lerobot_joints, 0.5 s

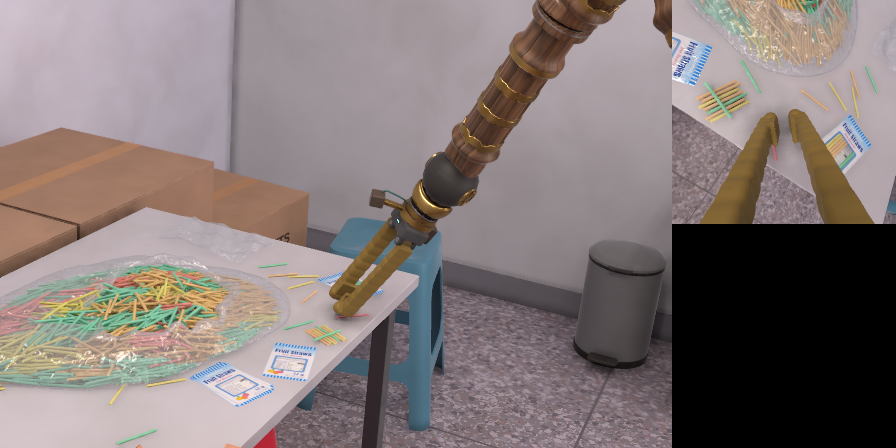R joints -19 33 115 81 16 32, 847 371 784, 35 41 -84, 93 -8 35, 16. Camera -726 983 1586, 87 -32 -36, -32 -94 7
{"j1.pos": -18.5, "j2.pos": 33.3, "j3.pos": 115.2, "j4.pos": 81.5, "j5.pos": 16.4, "j6.pos": 31.8, "grip.pos": 11}

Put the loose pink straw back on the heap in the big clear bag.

{"j1.pos": -16.9, "j2.pos": 33.1, "j3.pos": 116.1, "j4.pos": 83.0, "j5.pos": 17.2, "j6.pos": 29.0, "grip.pos": 11}
